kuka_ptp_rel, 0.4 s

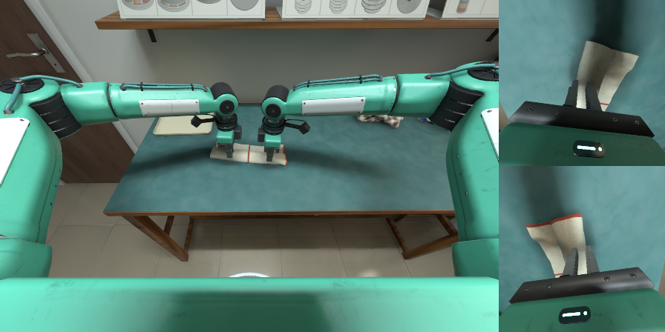R joints 100 26 -107 101 96 -76 -12, 564 -73 823, 0 0 -100, -100 9 0, 15. L joints 96 26 -102 97 93 -80 -25, 584 69 821, 1 -1 -100, 100 -9 1, 15. Torso joints 500. Base. Head 0 50. Camera 132 0 1286, 64 0 -77, 0 -100 0

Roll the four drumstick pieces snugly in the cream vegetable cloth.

R: PTP_REL {A1 0.00, A2 -0.52, A3 -0.40, A4 -2.80, A5 0.67, A6 0.15, A7 -2.41}
R: GRIP(15.5)
L: PTP_REL {A1 0.24, A2 -1.15, A3 -0.60, A4 -3.13, A5 0.79, A6 0.40, A7 -2.12}
L: GRIP(15.5)
